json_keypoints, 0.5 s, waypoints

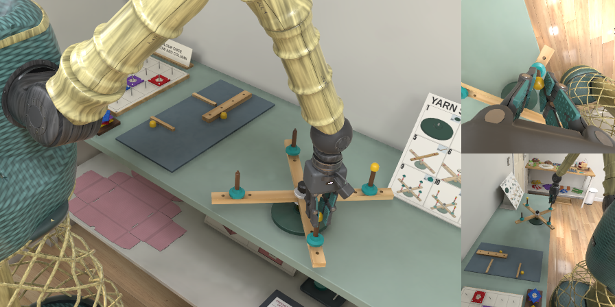R 430 -637 169, 2 2 -100, -83 55 -1, 17. Base. Camera -489 -1147 1109, 61 52 -60, 66 -75 2
{"arm": {"points": [427.7, -638.8, 289.4, 445.7, -646.9, 169.5, 414.6, -626.2, 169.3]}, "base": [0.0, 0.0, 0.000]}

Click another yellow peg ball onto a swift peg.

{"arm": {"points": [427.5, -638.5, 288.7, 452.9, -651.1, 168.9, 407.6, -620.9, 168.5]}, "base": [0.0, 0.0, 0.001]}
